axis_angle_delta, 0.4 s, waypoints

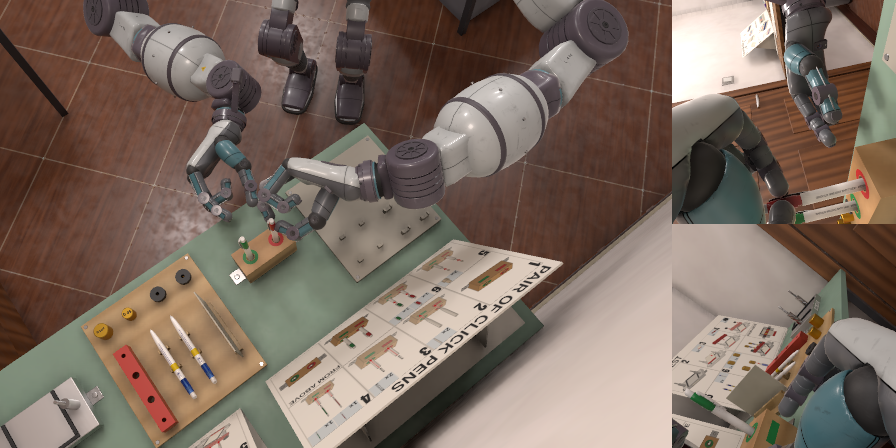R 797 -12 853, 74 67 -5, 67 -74 0, 17, tips 21 32 154, 23 84 155, 9 54 93. L 849 67 929, 73 -57 -38, 58 81 -10, 0, tips 25 -43 134, 27 -70 137, 9 -54 85. Base. Camera 1156 226 1838, -34 -5 -94, -17 99 0

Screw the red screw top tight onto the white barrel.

right position: 0.0 0.0 -0.1; gripper: 1.7; thumb: 0.0 0.0 0.0; index: -0.1 0.0 0.0; middle: 0.0 0.1 0.0
left position: -0.1 0.0 0.0; rotation: -0.74 0.67 -0.12 0.3; gripper: 11.0; thumb: -0.2 5.3 1.9; index: 0.4 -5.7 1.7; middle: -0.2 -6.8 7.0
base: 0.0 0.0 0.0
